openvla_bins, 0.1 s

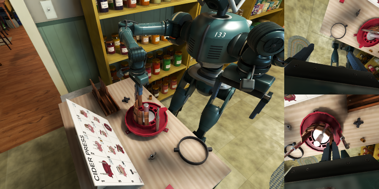R -14 -13 755, 4 74 67, -53 -55 65, 6. L 289 31 468, 4 75 66, -67 -47 57, 110. Base. Camera 1438, -4 -75 -66

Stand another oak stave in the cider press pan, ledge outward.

128 129 129 128 128 128 0 128 128 128 128 128 128 255 128 128 128
